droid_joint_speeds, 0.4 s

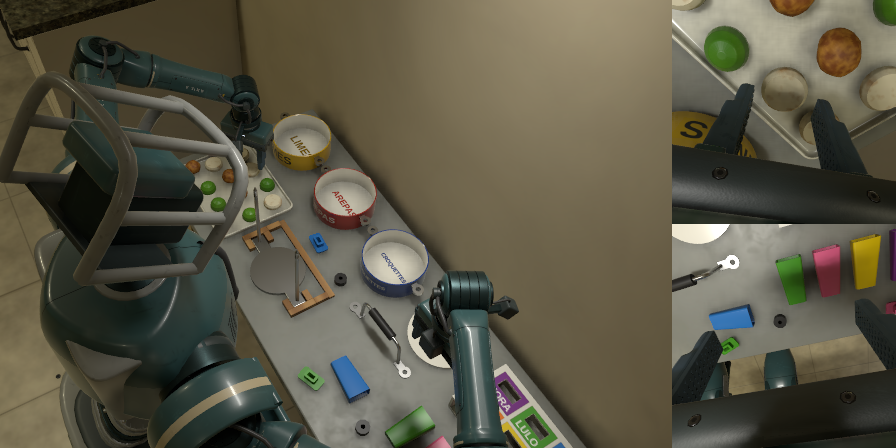R joints 98 58 -87 116 -83 97 -120, 401 -239 247, 1 0 -100, -2 -100 0, 110. L joints 97 76 -123 94 -91 63 -126, 406 463 50, 0 1 -100, -59 81 0, 49. Torso joints 397. Base. Camera -15 -524 1214, 34 50 -80, 85 -52 4

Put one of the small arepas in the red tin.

[0.00, 0.00, 0.00, 0.00, 0.00, 0.00, 0.00, 0.00, -0.06, -0.04, -0.01, -0.05, 0.01, -0.07, -0.01, 0.56, 0.000, 0.000, 0.000, 0.000]
